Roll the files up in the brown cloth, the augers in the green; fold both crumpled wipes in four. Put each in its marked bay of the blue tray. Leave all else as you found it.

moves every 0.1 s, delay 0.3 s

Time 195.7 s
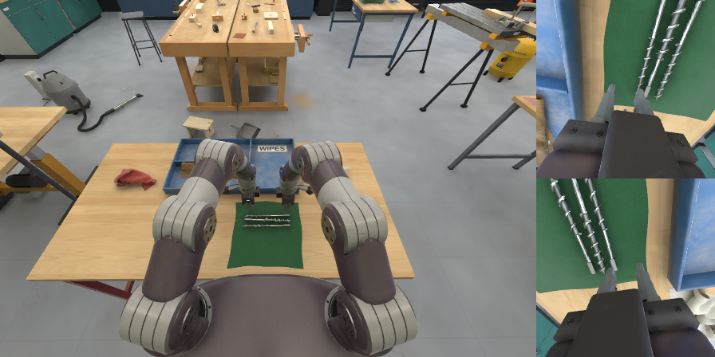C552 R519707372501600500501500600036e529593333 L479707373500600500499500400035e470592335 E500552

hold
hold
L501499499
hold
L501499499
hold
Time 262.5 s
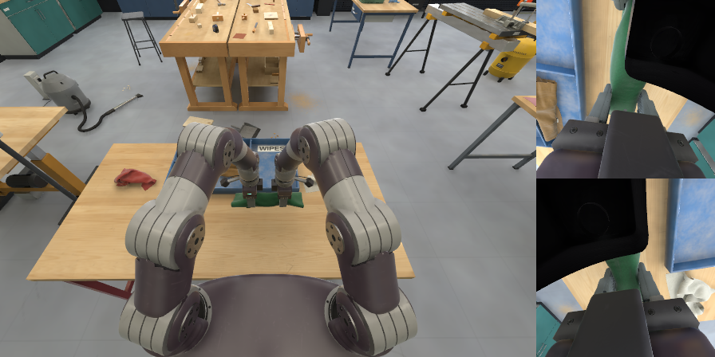C552 R515683364500600500500500600042e527570324 L482683365500600500500500400046e471571323 E500552

hold
hold
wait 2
B501502500
B503503500
B504504500
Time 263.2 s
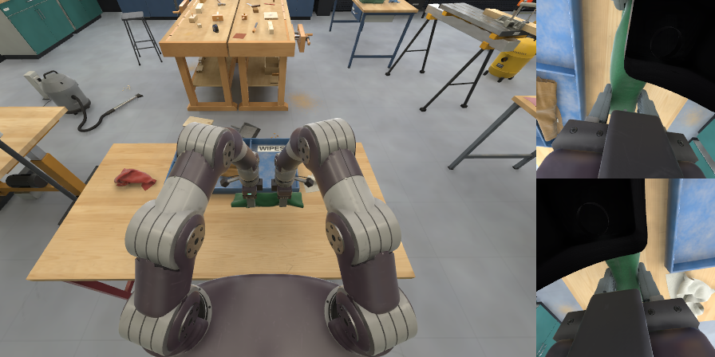C552 R515683364500600500500500600042e527570324 L482683365500600500500500400046e471571323 E500552

B505505500
B505506500
B506506500
B506507500
B507507500
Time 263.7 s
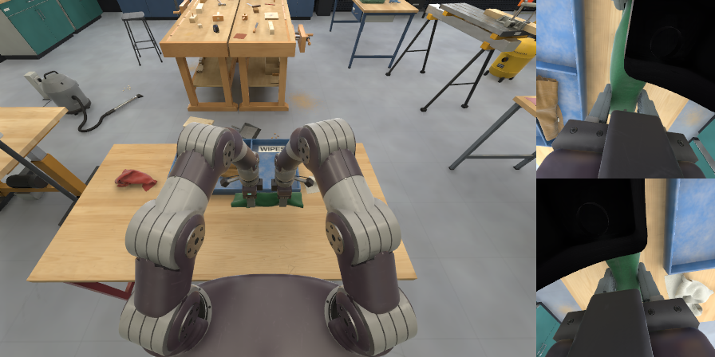C552 R515683364500600500500500600042e526570324 L482683365500600500500500400046e470571324 E500552

B507507500
B507508500
B507508500
B507507501
B506506501
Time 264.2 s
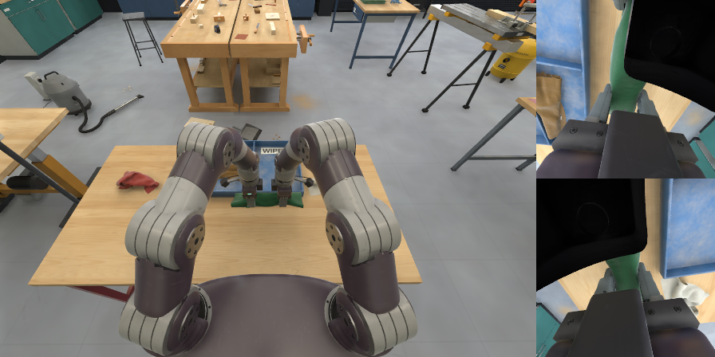C552 R515683364500600500500500600042e527570324 L482683365500600500500500400046e471571323 E500552

B505506500
L501498499500500500500 B504505500
B504504500
B503503500
L501499499
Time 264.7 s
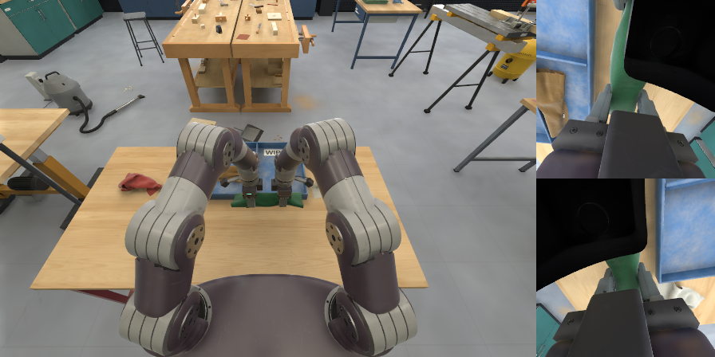C552 R515683363500600500500500600042e527570324 L482683365500600500500500400046e471571323 E500552

B501501500
hold
B502502500
B502503500
B503504500
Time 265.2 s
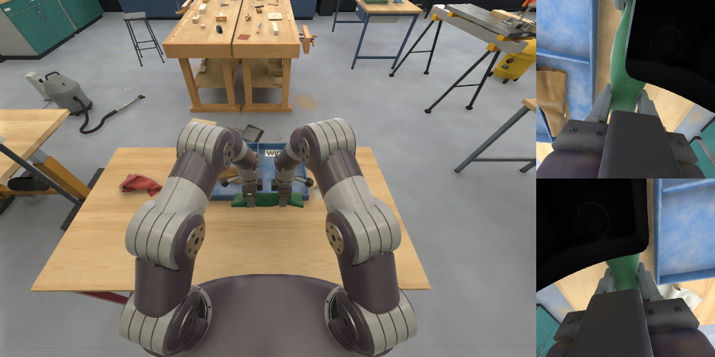C552 R515683364500600500500500600042e527570324 L482683365500600499500499400046e471571323 E500552

B504505500
B506506500
B506506500
B507506500
B507507500
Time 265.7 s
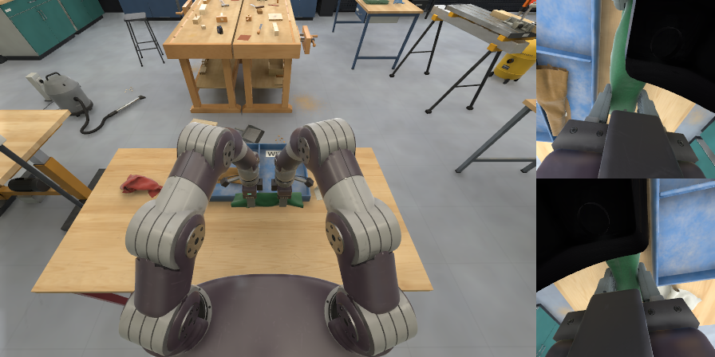C552 R515683364500600500500500600042e527570324 L482683365500600500500500400046e471571323 E500552

B507508500
B507508500
B507507500
B506507500
B505506500
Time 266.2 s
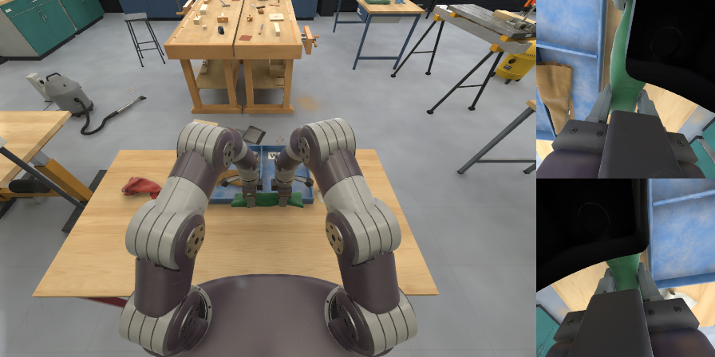C552 R515683364500600500500500600042e526570324 L482683365500600499500499400046e471571323 E500552

B505506500
B505505501
B504504501
hold
B501501500
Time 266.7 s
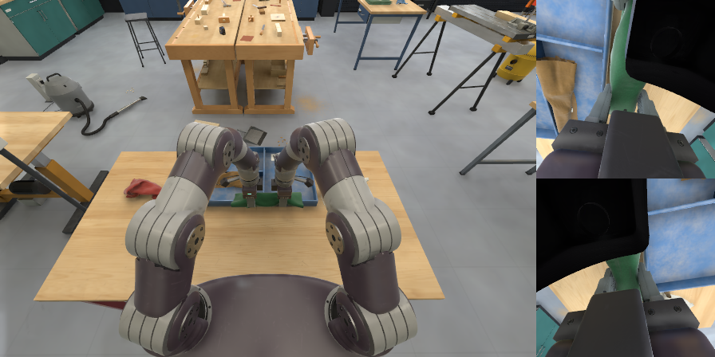C552 R515683364500600500500500600042e527570324 L482683365500600500500500400046e471571323 E500552

hold
B501501499
B502502500
B503503500
B504504500
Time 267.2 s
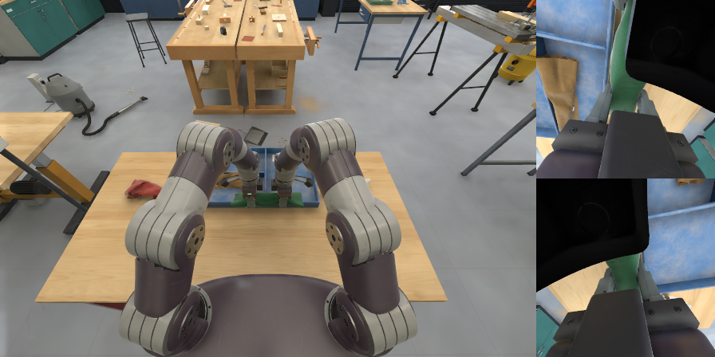C552 R515683364500600500500500600042e527570324 L482683365500600500500500400046e471571323 E500552

B505506500
B506507500
B506507500
B506507500
B507507500
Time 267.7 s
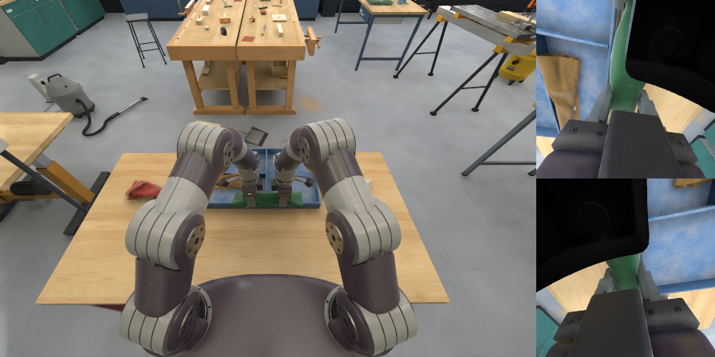C552 R515683364500600500500500600042e526570324 L482683365500600499500499400046e471571323 E500552

B507507500
B507507500
B507507500
B506507501
B505507501
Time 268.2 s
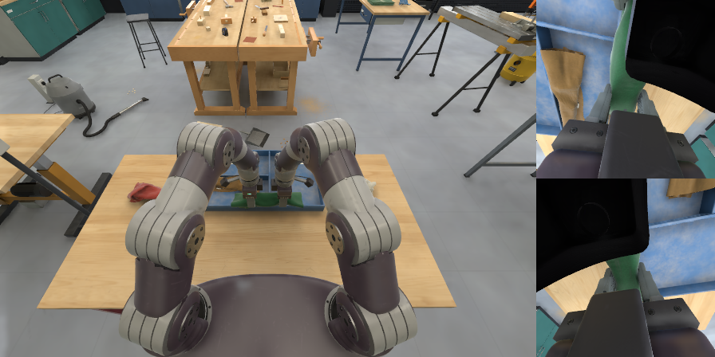C552 R515683364500600500500500600042e527570324 L482683365500600500500500400046e471571323 E500552

B505506500
B505504500
B504503500
B502503500
hold
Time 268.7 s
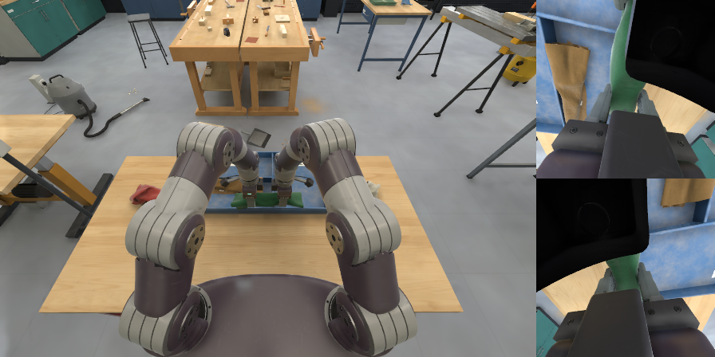C552 R515683364500600500500500600042e527570324 L482683365500600500500500400046e471571323 E500552

hold
B501501500
B502502500
B503503500
B504504500
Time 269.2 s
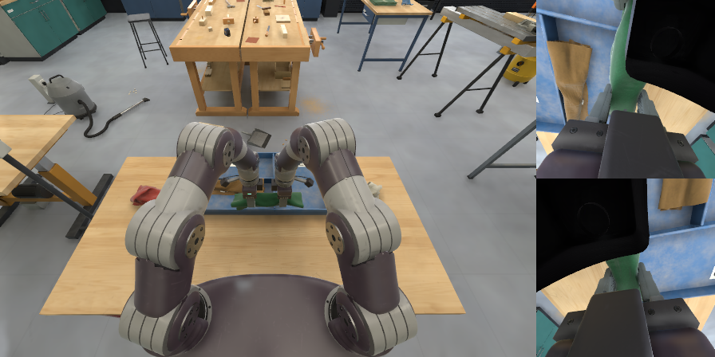C552 R515683363500600500500500600042e527570323 L482683365500600499500499400046e471571323 E500552

B505505500
B506506500
B506507500
B507507500
B507507500
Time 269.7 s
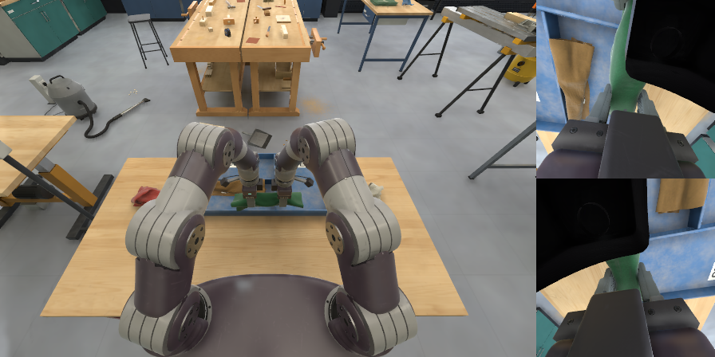C552 R515683364500600500500500600042e527570324 L482683365500600499500499400046e471571323 E500552

B507508500
B507508500
B507507500
B506507500
B505506500
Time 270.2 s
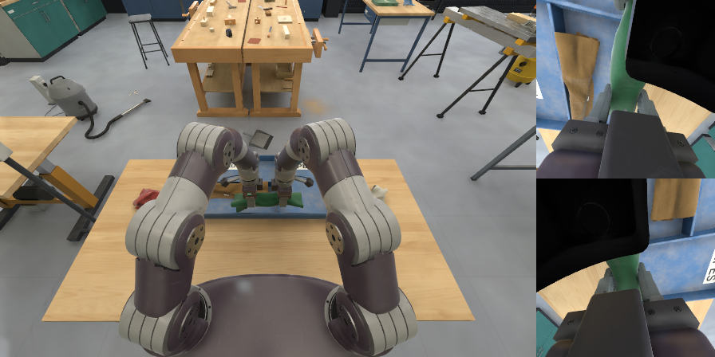C552 R515683364500600500500500600042e527570324 L482683365500600499500499400046e471571323 E500552

B505505500
B504504501
B503504501
B503503500
hold
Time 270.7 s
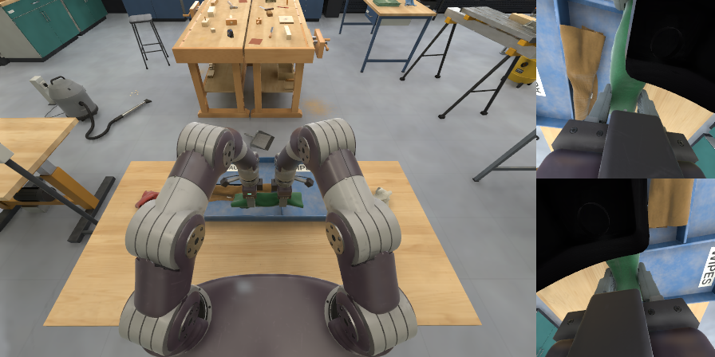C552 R515683364500600500500500600042e527570324 L482683365500600500500500400046e471571323 E500552

hold
B501501500
B502502500
B503503500
B504505500
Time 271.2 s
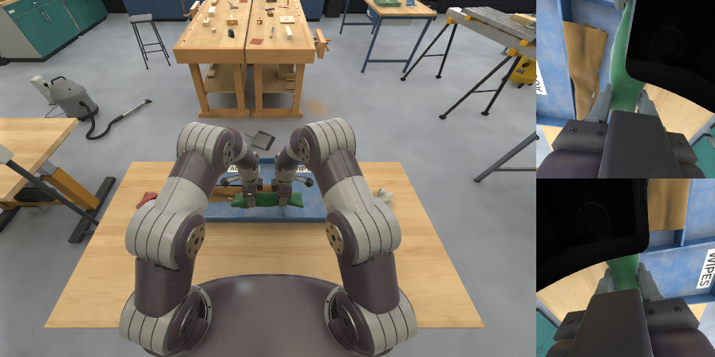C552 R515683363500600500500500600042e527570323 L482683365500600499500499400046e471571323 E500552

B505506500
B506506500
B506506500
B506507500
B507508500
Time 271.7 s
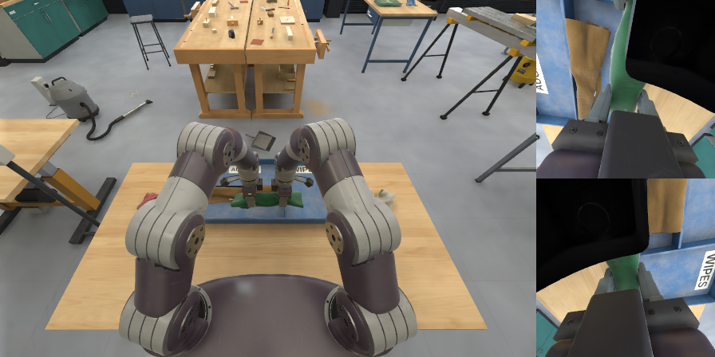C552 R515683364500600500500500600042e527570324 L482683365500600499500499400046e471571323 E500552

B507508500
B507507501
B506507501
B506507500
B506506500
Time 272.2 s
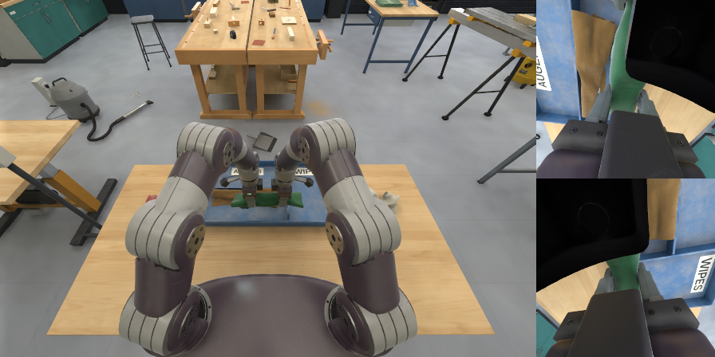C552 R515683364500600500500500600042e527570324 L482683365500600500500500400046e471571323 E500552

B505505500
B504504500
B503503500
hold
hold
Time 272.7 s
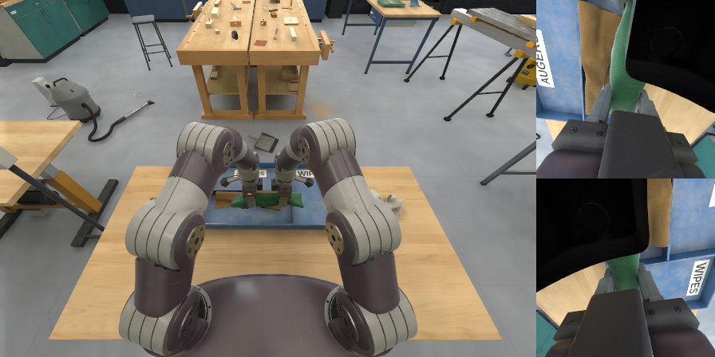C552 R515683364500600500500500600042e527570324 L482683365500600499500499400046e471571323 E500552

B500501500
B501502500
B503503500
B504504500
B505505500
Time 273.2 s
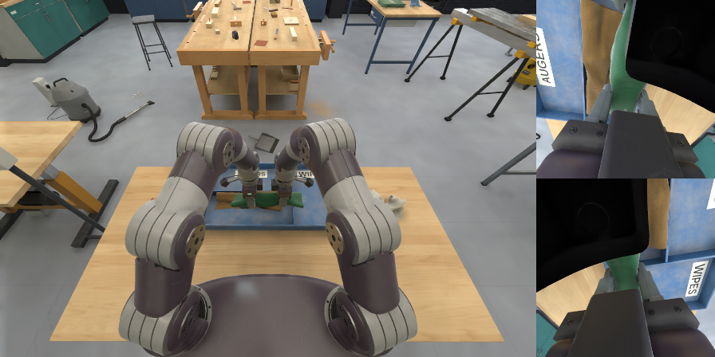C552 R515683364500600500500500600042e527570324 L482683365500600500500500400046e471571323 E500552

B505506500
B506506500
B506507500
B507507500
B507507500
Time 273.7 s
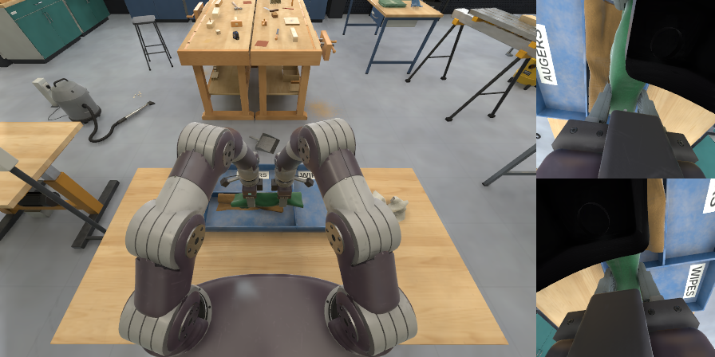C552 R515683364500600500500500600042e527570324 L482683365500600499500499400046e471571323 E500552

B507507500
B507508500
B507508500
B506507500
B505505500
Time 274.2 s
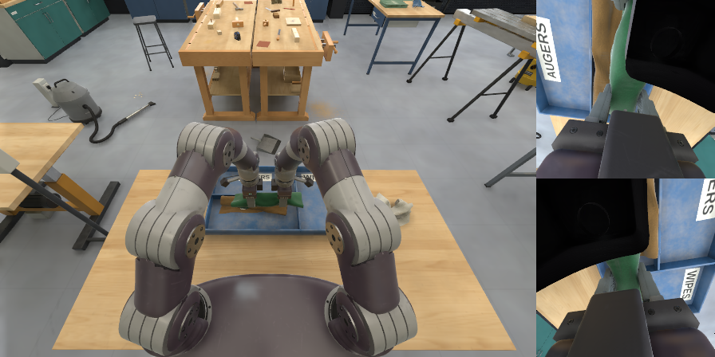C552 R515683364500600500500500600042e527570324 L482683365500600499500499400046e471571323 E500552

B504504500
B504504500
B503503500
B502502500
hold
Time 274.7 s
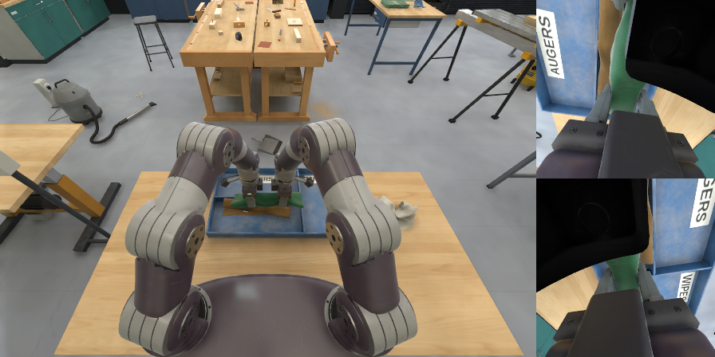C552 R515683364500600500500500600042e527570324 L483683365500600499500499400046e471571323 E500552

B500501500
B501502501
B503503500
B504504500
B505505500
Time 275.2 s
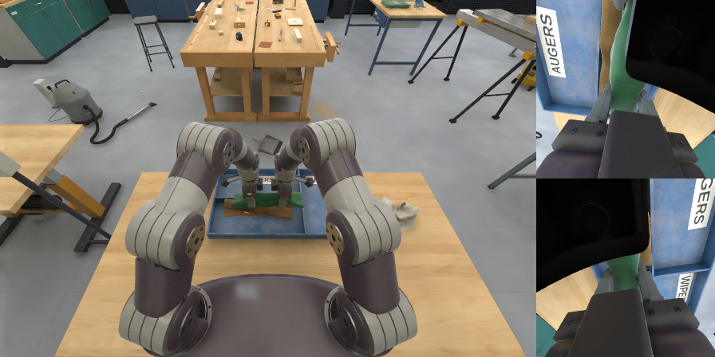C552 R515683363500600500500500600042e527570324 L482683365500600499500499400046e471571323 E500552

B505506500
B506506500
B506507500
B507507500
B507508500
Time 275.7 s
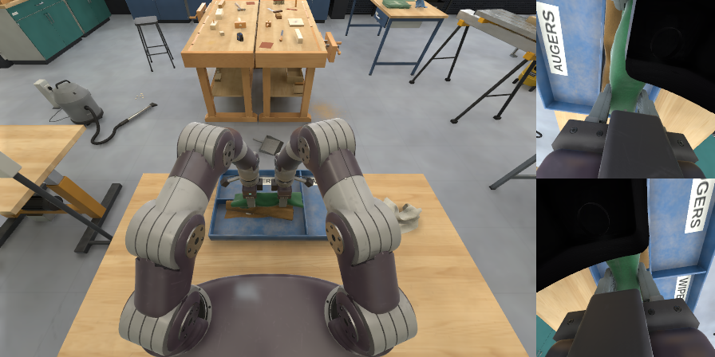C552 R515683364500600500500500600042e527570324 L482683365500600499500499400046e471571323 E500552

B507508501
B507507500
B506506500
B505506500
B505506500
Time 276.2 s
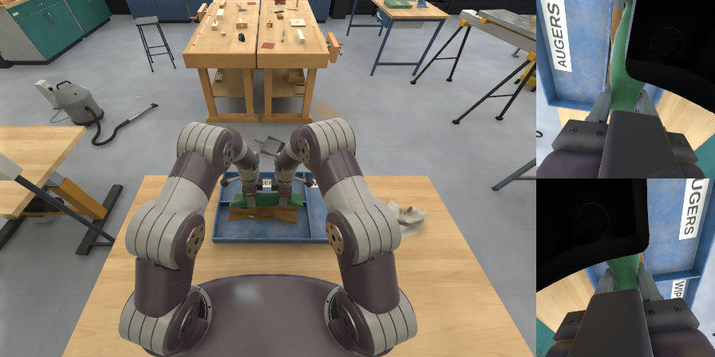C552 R515683364500600500500500600042e527570324 L482683365500600499500499400046e471571323 E500552

B504504500
B503503500
hold
B501501500
B502502500
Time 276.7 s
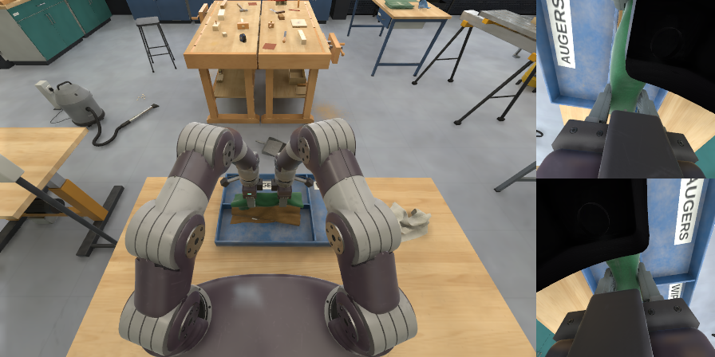C552 R515683364500600500500500600042e527570324 L482683365500600500500500400046e471571323 E500552

B503503500
hold
B501501500
hold
hold
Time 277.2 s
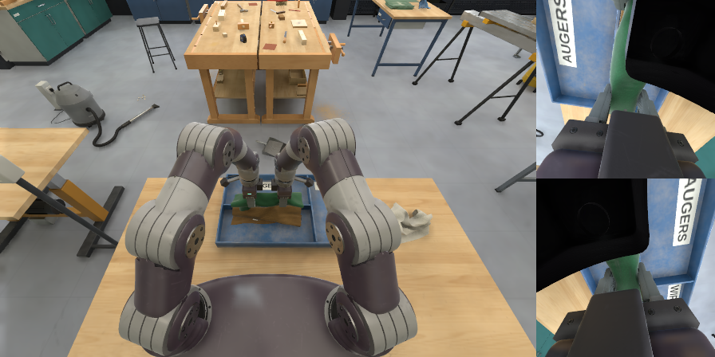C552 R514683364500600500500500600042e526570324 L482683365500600500500500400046e470571324 E500552

hold
hold
hold
R500499499 L500499499
hold
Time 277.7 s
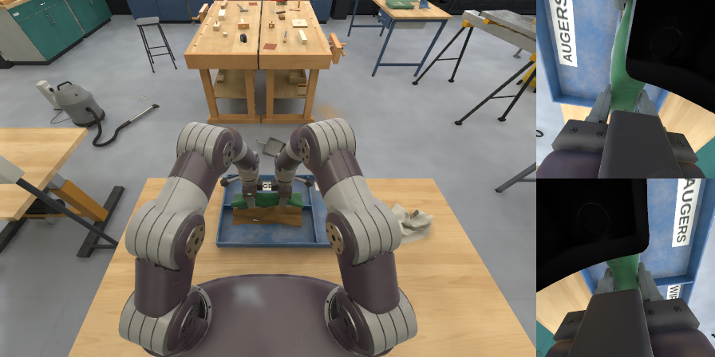C552 R515683364500600500500500600042e527570324 L482683365500600500500500400046e471571323 E500552

hold
hold
hold
hold
hold
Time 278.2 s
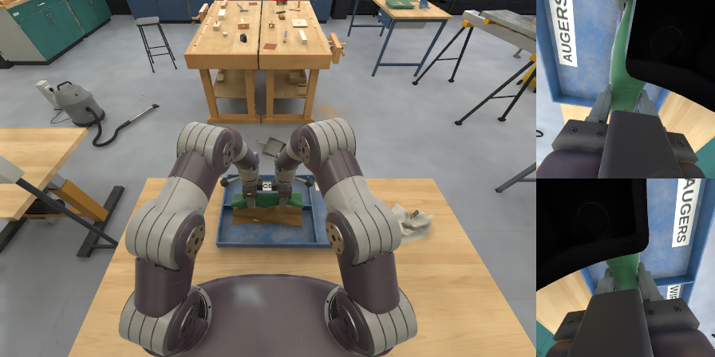C552 R515683364500600500500500600042e527570324 L482683365500600500500500400046e471571323 E500552

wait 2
R500503504 L500503504
R501508509 L501508509
R502513516 L502513516
R502517520 L502517520
R502519521 L502518521
R501518519 L502518519
R501517516 L501517516
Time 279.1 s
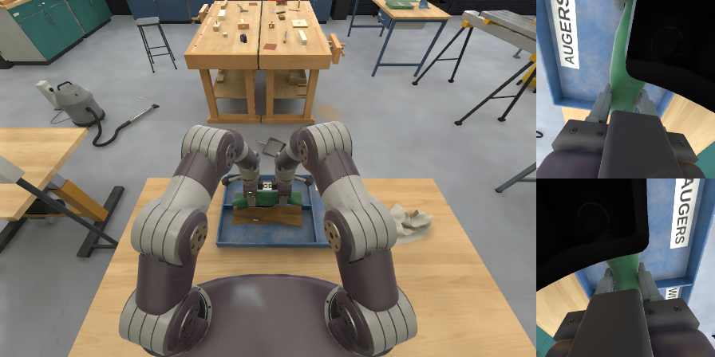C552 R515687368500600500500500600042e527575327 L483687369500600499500499400046e471576326 E500552

R500517514 L501517514
R500516513 L500517513
R500516512501500500500 L500516513
R500514512502500500500 L501515513502500500500
R500513512 L501513513
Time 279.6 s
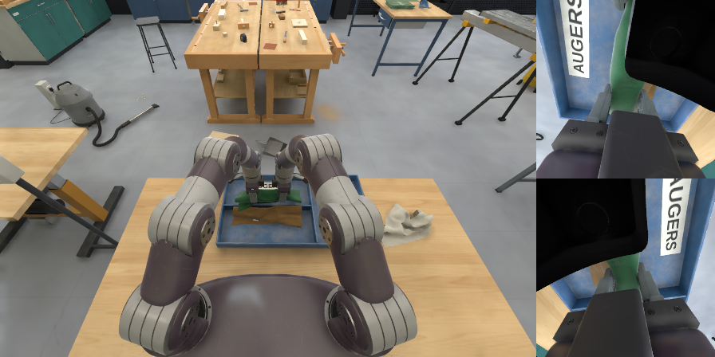C552 R516697378500600500500500600042e527588333 L483697379500600499500499400046e472590333 E500552

R500512512502500500500 L500512512502500500500
R500512512 L500512512502500500500
R500511512502500500500 L501511512502500500500
R500510511 L501510512502500500500
R500509511502500500500 L500509511502500500500
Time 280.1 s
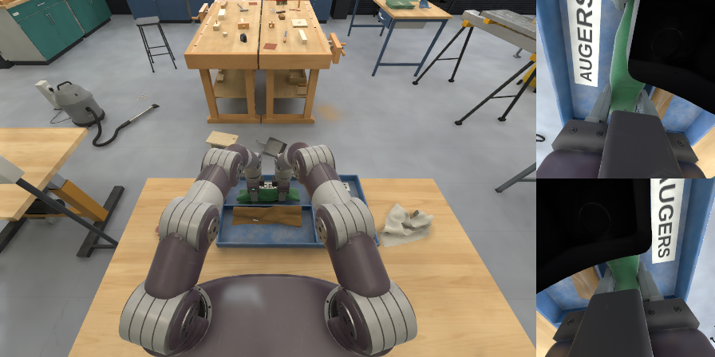C552 R516706385500600502500498600042e527599336 L483706386499600500500500400046e472601336 E500552

R499508511 L500508511502500499500
R499507510 L500508511502500499500
R500507510502500500500 L501508511502500500500
R500506508 L501506509
R500505506 L501506506
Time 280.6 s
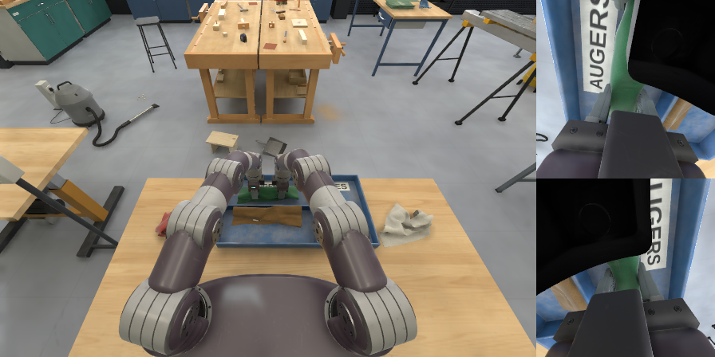C552 R516712391500600504500496600042e528610338 L483712393499600503500503400046e471612338 E500552

R500503504 L501507504
R499502502 L500507502
hold
R499500500
L500506500
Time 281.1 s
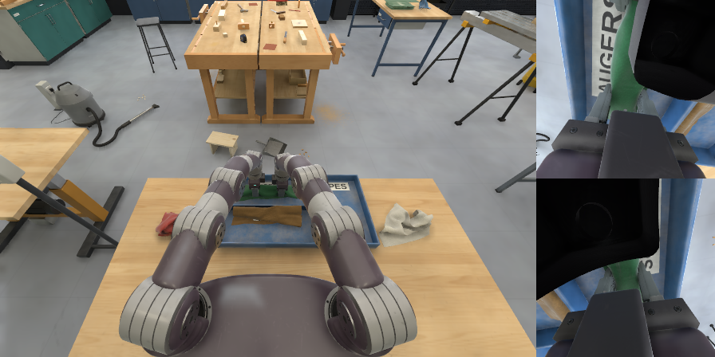C552 R516716397500600506500494600042e528619339 L484715398499600504500504400046e471622339 E500552

hold
hold
L500506500
R499500499500500500511 L500506500502500499511
L500504500
L500501500
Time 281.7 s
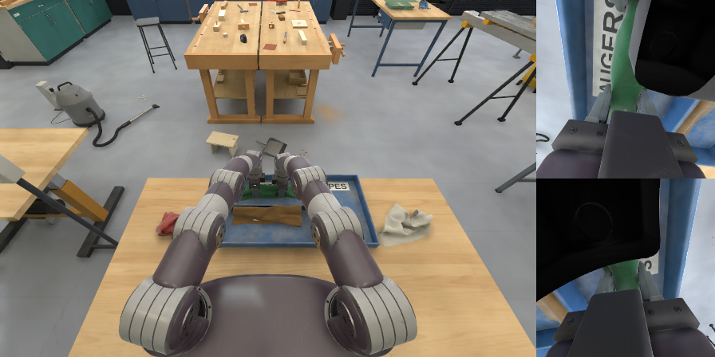C552 R516716398500600506500494600042e528620339 L483715399499600503500503400046e471623339 E500552

L500495499501500500500
hold
hold
hold
hold
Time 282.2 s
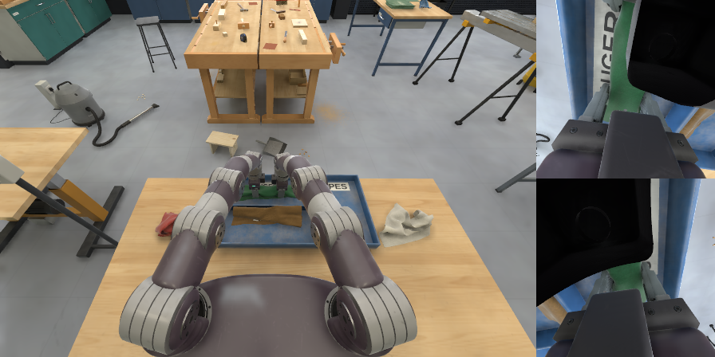C552 R516716397500600505500495600053e528620338 L484715398500600505500505400057e471621338 E500552

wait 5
R500499499500500500523 L500499498500500500519
hold
hold
hold
hold
R501500498
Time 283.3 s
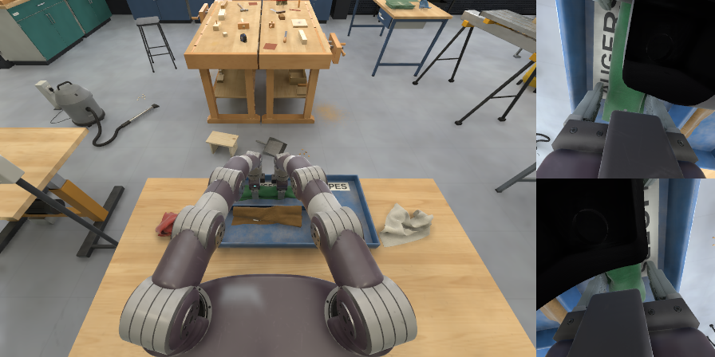C552 R516716397500600505500495600076e528620338 L484715398500600505500505400076e471621338 E500552

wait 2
R500495498 L499495498
R500490498 L499490498
R500483499 L500484498
R500479498 L500480497
R501477497 L499478496
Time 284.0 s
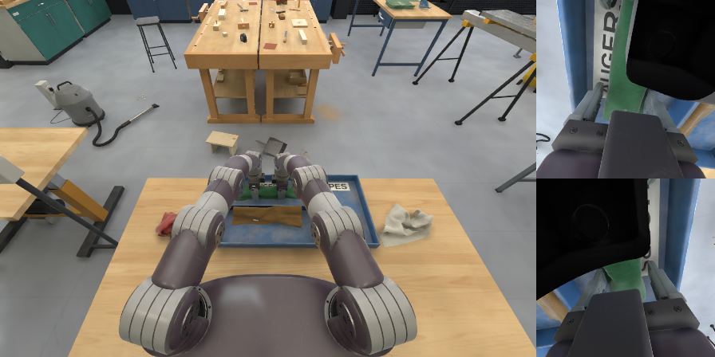C552 R516715397500600505500495600076e528619338 L483714398500600505500505400076e471620338 E500552

R503477495 L497478495
R511475488498500500500 L489477486498501500500
R519474479497500500500 L480475477497501500500
R523473473496501500500 L477474472497500500500
R524474472496501500500 L476475471497500500500
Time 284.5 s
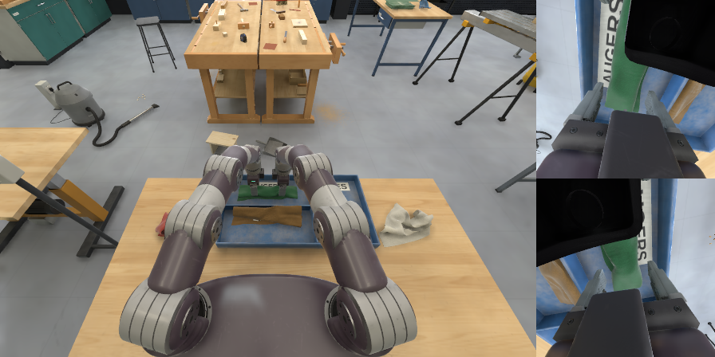C552 R517704396500600505500495600076e529607338 L483704397500600505500505400076e471608338 E500552

R526483470 L474483469
R527492468 L472492468
R528496467 L471497467
R527497468 L472497468
R522498473 L477498473
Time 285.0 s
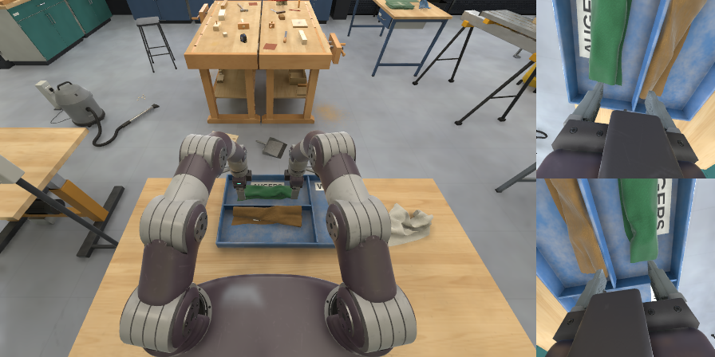C552 R530693382500600501501499600076e535586334 L469693382500600501499501400076e464587334 E500552

R516498480 L484498480
R509499489 L491499489
hold
hold
hold
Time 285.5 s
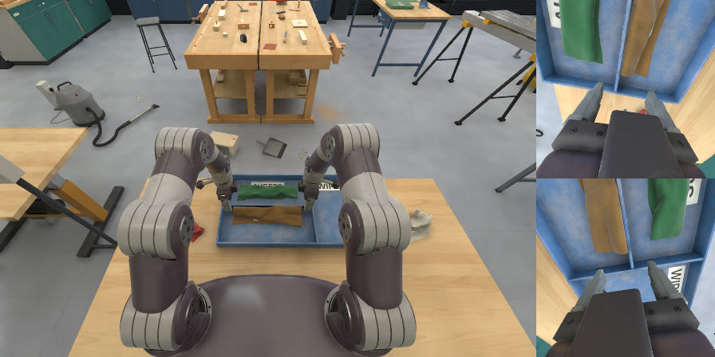C552 R541692368500600501501499600076e543577330 L458692369501600501499501400076e456577329 E500552

hold
hold
R498501490500500500469 L503507493500500500460
R495503480 L506516486500500500460
R491505469 L509525478500500500462
R489507463 L511530474
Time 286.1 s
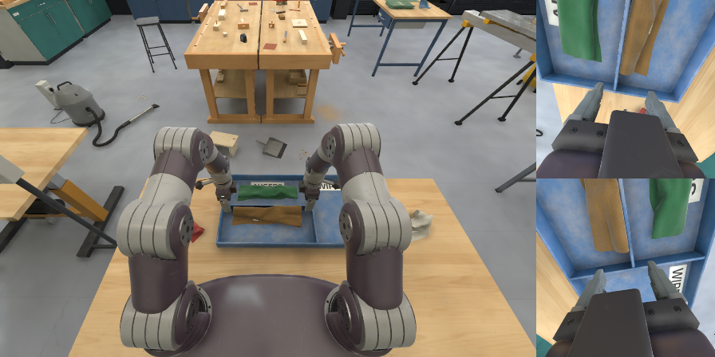C552 R541692368500600500501500600076e543576330 L457692368500600500499500400076e456577328 E500552

R489507465 L510531477
R490506471 L508527483
R490506478 L505524491500500500500
R491505484 L502521496
R493504487 L501516501
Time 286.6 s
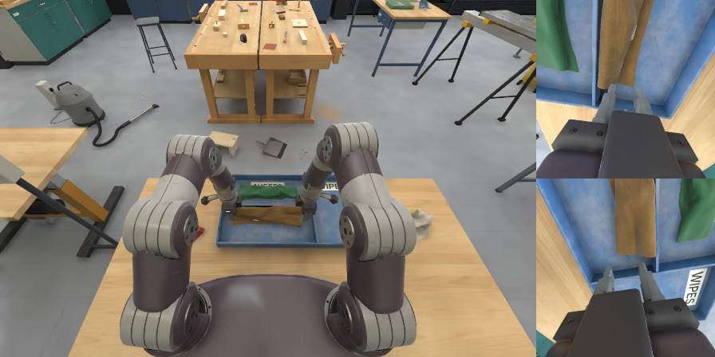C552 R537695353500600501501499600045e539574327 L462706358500600500499500400034e460584330 E500552

R495503490 L501510504
R496502493 L501505507
R497501495 L500502508
R499501497 L500502507
R500500498 L500503504
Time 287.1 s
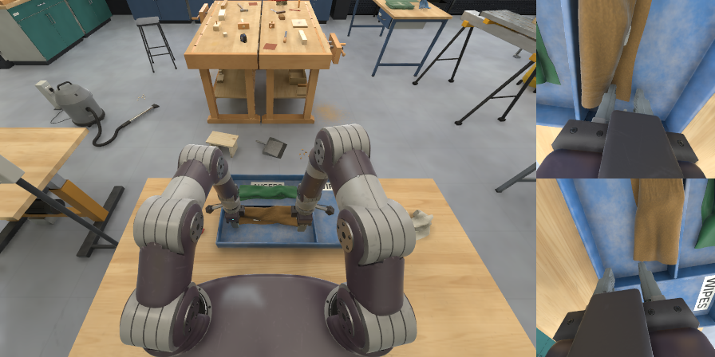C552 R532698344500600500501500600045e535574325 L464716357500600500499500400034e461593332 E500552

R500500499 L500504503
hold
L500505502
hold
hold
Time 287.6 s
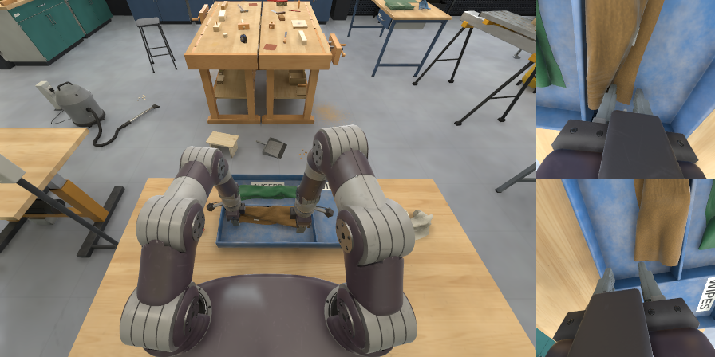C552 R532699344500600500501500600045e535575326 L464717361500600500499500400032e461595334 E500552

hold
hold
R499500501
R499500502
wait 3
L500503501
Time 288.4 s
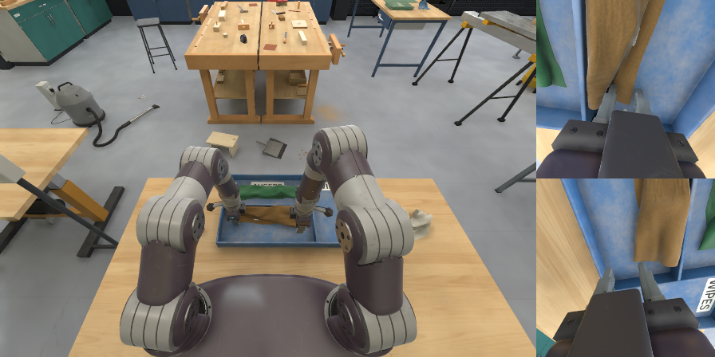C552 R531699344500600500501500600045e534575327 L464717361500600501499501400032e461595335 E500552

L500502500
hold
L500502500
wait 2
L500502500500500501497
hold
L500502499499500500497
